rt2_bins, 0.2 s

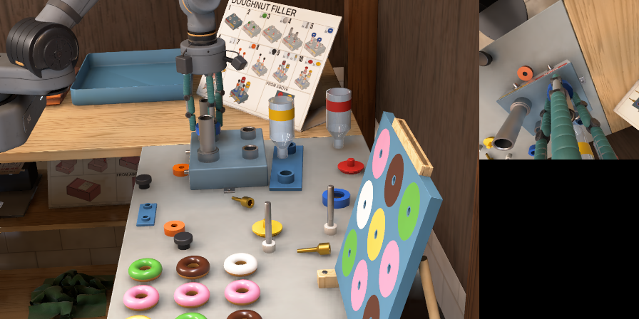R 501 220 85, 0 0 -100, -26 97 0, 56. Camera 553 -1496 764, 1 91 -41, 100 -3 -4

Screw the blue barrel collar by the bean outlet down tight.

0 128 127 128 128 128 66 153
